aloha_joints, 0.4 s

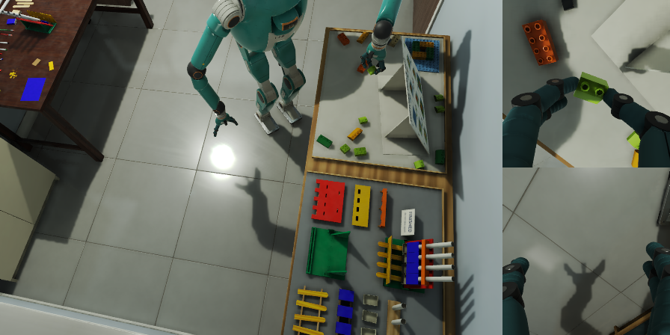R joints 8 44 -59 59 -150 17 131, 73 -418 340, 0 -1 -100, 1 100 -1, 126, tips 0 -75 146, 12 74 147, -12 74 147. L joints 108 64 -88 96 -82 78 60, 529 195 889, 0 0 -100, 100 9 0, 31, tips 0 26 146, 12 -15 149, -12 -29 146. Torso joints 426. Base. Camera 1225 -745 2304, -39 14 -91, 55 83 -10
[1.893, 1.112, -1.533, 1.678, -1.431, 1.362, 1.051, 0.25, 0.000, 0.026, 0.146, 0.012, -0.015, 0.149, -0.012, -0.029, 0.146, 0.145, 0.766, -1.031, 1.026, -2.615, 0.304, 2.295, 1.00, 0.000, -0.075, 0.146, 0.012, 0.074, 0.147, -0.012, 0.074, 0.147, 0.426, 0.000, 0.000, 0.000]

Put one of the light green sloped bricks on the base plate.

[1.893, 1.104, -1.533, 1.669, -1.431, 1.364, 1.049, 0.13, 0.000, 0.012, 0.141, 0.012, 0.004, 0.141, -0.012, -0.029, 0.146, 0.152, 0.766, -1.042, 1.018, -2.600, 0.298, 2.290, 1.00, 0.000, -0.075, 0.146, 0.012, 0.074, 0.147, -0.012, 0.074, 0.147, 0.426, 0.017, -0.015, -0.073]
